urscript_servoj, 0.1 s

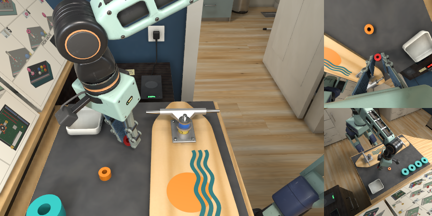R joints 40 49 36 71 -39 79 -41, 547 -250 55, -20 -17 -97, 66 -75 0, 23. Torso joints 274. Base. Camera 603 149 466, -25 -73 -64, -95 32 0
servoj([0.6901, 0.8593, 0.6273, 1.2473, -0.6851, 1.3824, -0.7122])
rq_move(212)
set_torso([0.274])
set_base([0.000, 0.000, 0.0000])

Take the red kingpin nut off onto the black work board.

servoj([0.9299, 0.7933, 0.7571, 1.4099, -0.5400, 1.1466, -0.8345])
rq_move(221)
set_base([0.000, 0.000, 0.0001])
